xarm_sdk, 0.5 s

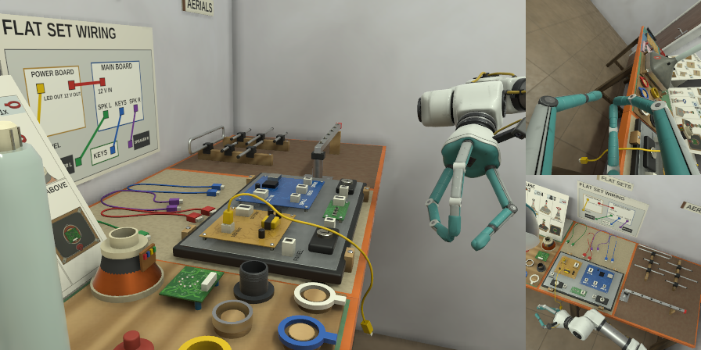R 469 103 811, 14 86 -48, 95 2 31, 16, tips 0 -29 200, 6 3 199, -6 3 200. Base. Camera 539 670 1042, 32 -90 -29, -94 -34 1
arm.set_servo_cartesian([469.0, 103.3, 811.1, 147.2, -54.8, 119.0])
arm.set_gripper_position(76)
arm.move_thumb(0.0, -29.2, 200.0)
arm.move_index(6.0, 2.7, 199.3)
arm.move_middle(-6.1, 3.5, 199.8)
base.move(0.0, 0.0, 0.0)

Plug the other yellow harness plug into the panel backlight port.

arm.set_servo_cartesian([458.9, 87.6, 760.6, 166.2, -44.2, 72.5])
arm.set_gripper_position(75)
arm.move_index(6.1, 2.2, 199.1)
arm.move_middle(-5.7, 3.3, 199.7)
